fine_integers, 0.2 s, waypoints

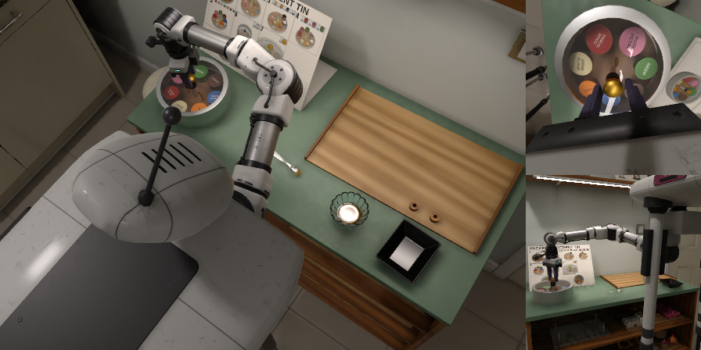R 603 460 117, 1 -1 -100, 87 50 0, 41. Base. Camera 45 -337 1312, 31 32 -89, 58 -81 -9
60276,46017,11651,15705,27077,-85,4072,0,0,0

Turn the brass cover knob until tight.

60201,45943,11451,3386,31152,-135,4072,-49,-10,1
